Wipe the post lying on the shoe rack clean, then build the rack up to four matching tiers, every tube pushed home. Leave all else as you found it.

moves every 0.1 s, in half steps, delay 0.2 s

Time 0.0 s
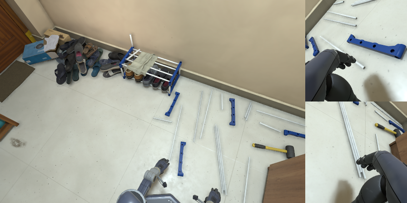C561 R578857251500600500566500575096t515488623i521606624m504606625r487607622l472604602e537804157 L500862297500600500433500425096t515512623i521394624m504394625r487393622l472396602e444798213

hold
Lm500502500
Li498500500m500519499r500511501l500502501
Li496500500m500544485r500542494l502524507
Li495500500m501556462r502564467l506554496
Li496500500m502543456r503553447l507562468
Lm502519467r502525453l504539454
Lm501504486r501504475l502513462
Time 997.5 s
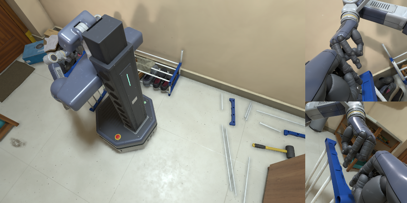C561 R354742499471590467426457448000t521544580i518547624m506544574r490540567l478538560e415762490 L348742485523590537470543414000t521456581i517452625m507457574r490460566l477461560e342761393

Re539494525
Re541490524
Re541488524
Re539486525
Re541484527
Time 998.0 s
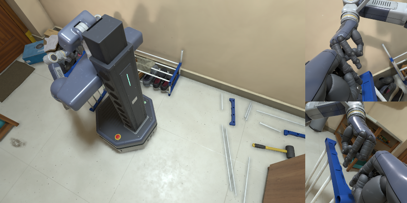C561 R354742499471590467426457448000t521544580i518547624m506544574r490540567l478538560e429760498 L348741485523590537470543415000t521456581i517452625m507457574r490460566l477461560e342760393

Re542480529
Re537480525
hold
hold
hold
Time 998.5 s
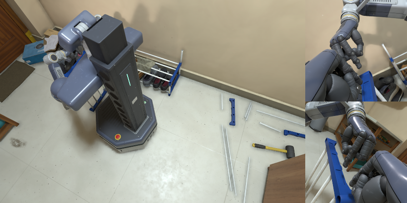C561 R354742499471590468426457448000t521544580i518547624m506544574r490540567l478538560e437756504 L348741485523590537470543414000t521456581i517452625m507457574r490460566l477461560e342761393

R500508500 L498508497
R498516501 L495516496
R497520502 L493520498
R497518502 L493518498
L498512497
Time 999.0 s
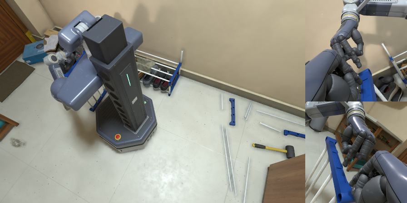C561 R354744500471590467426457448000t521544580i518547624m506544574r490540567l478538560e438756503 L347744485523590537470543414000t521456581i517452625m507457574r490460566l477461560e342761392

R499502498
hold
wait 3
R500496497 L499498498
hold
L499498498
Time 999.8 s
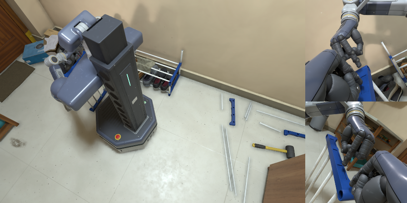C561 R353746500471590467426457448000t521544580i518547624m506544574r490540567l478538560e438757502 L347746485523590537470543414000t521456581i517452625m507457574r490460566l477461560e344762390

hold
hold
R500508500 L502510499
R500518500 L502520499
R503518500 L502520499
R503514500 L502514499
